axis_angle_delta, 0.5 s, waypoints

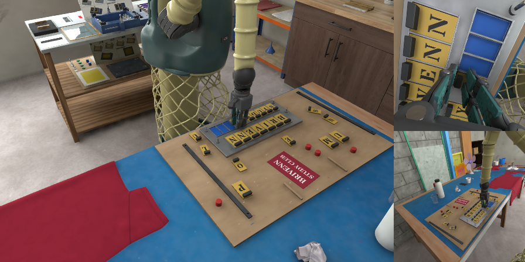R 521 -314 44, 1 -1 -100, -96 29 -1, 21. Base. Camera 1056 -1213 845, -50 58 -64, 76 65 0

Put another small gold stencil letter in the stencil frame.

position: -0.1 -0.5 1.5; rotation: 0.19 0.15 -0.97 0.5; gripper: 2.1
